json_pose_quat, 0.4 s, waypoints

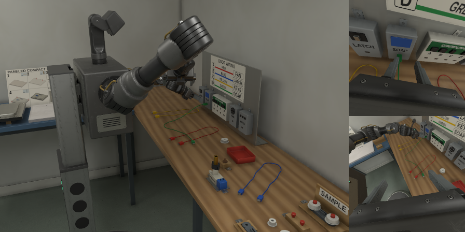R 375 -85 1209, 22 76 -61, 95 -31 -5, 110. L 731 389 952, 84 -16 -52, -19 -98 0, 42. Base. Camera -173 -1363 1568, 36 87 -35, 92 -39 -2
{"right": {"position": [0.375, -0.085, 1.209], "rotation": [0.276, -0.732, -0.518, -0.347], "gripper": 0.110}, "left": {"position": [0.731, 0.389, 0.952], "rotation": [0.046, 0.866, -0.086, 0.490], "gripper": 0.042}, "base": [0.000, 0.000, 0.000]}

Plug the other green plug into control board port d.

{"left": {"position": [0.669, 0.301, 0.947], "rotation": [0.152, 0.826, -0.288, 0.460]}, "base": [0.000, 0.000, -0.001]}
